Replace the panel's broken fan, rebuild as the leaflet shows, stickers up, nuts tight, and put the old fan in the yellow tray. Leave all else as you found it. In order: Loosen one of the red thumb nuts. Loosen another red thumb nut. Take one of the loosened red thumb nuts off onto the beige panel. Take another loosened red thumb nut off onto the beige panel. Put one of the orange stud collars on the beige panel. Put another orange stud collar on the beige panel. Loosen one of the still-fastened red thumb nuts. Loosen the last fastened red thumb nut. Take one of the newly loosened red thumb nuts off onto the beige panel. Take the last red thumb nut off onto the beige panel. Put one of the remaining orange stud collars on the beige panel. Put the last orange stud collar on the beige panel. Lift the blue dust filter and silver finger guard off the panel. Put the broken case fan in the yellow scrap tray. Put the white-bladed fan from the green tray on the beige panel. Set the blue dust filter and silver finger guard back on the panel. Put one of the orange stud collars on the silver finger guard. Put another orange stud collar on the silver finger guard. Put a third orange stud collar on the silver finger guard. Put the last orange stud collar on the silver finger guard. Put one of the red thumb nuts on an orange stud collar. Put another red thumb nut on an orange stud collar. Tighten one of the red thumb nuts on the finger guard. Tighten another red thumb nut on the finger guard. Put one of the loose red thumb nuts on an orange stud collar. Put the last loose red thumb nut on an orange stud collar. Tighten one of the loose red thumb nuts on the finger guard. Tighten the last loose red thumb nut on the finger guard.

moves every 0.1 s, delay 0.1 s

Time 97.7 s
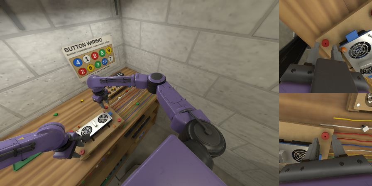C547 R440637353500600500543500590037e523578344 L425638281500600500500500600036e393536218

R503491475500527500500 L497490526500511500500e502506514
R504496469500525500500 L496496531500510500500e503509521
R504499472500520500500 L497500528500508500500e503509521
R502499480499514500500 L499500520500505500500e502507515
R501500487499508500500 L499500512500503500500
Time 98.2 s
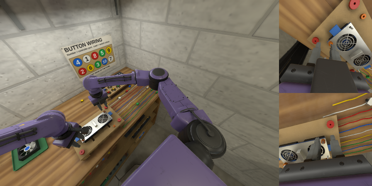C547 R441633343500600501573500568029e525572344 L424633291500600500515500599028e394538223

R500500493499504500500 L499500506
hold
hold
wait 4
R500501500
hold
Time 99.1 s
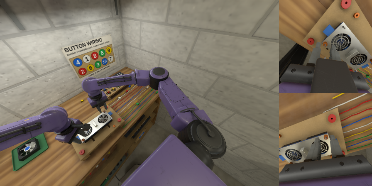C547 R441633339500600500578500562029e525571344 L423633294500600500518500598028e394539226

hold
hold
R501504500 L500504500
R501509500 L500509500
R501513500 L500513500
R500514500 L500514500
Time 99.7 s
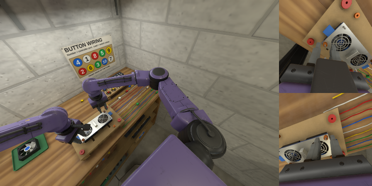C547 R441635340500600500578500562029e525573344 L423635294500600500518500598028e394540227

R500512500 L500512500
R500508500 L500508500
hold
R500501500
hold
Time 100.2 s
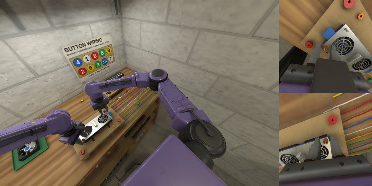C547 R441639340500600500578500562029e524574344 L423639294500600500518500598028e394541228

R500500500500500500472 L501500500500500500472
hold
hold
L500500500
R500498500 L500498500
R500493500 L500494500
